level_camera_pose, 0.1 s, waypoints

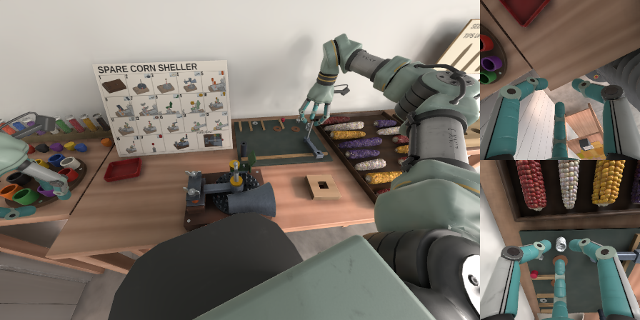R 296 374 575, 0 100 0, -44 0 -90, 34, tips 0 -25 147, 22 13 147, -21 12 146. L -386 282 163, -1 100 0, 99 1 11, 45, tips 0 30 146, 27 -15 147, -26 -16 146. Base. Head -22 47. Camera 430, 0 73 68, 100 0 0
R574593394500600500456500410034t500500500i500500500m500500500 L404570291499600500599501511045t500500500i500500500m500500500 B500500500 E500500

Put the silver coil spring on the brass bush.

R574598393501600500456501410034 L403570291499600500599501511046m499499500 E501500
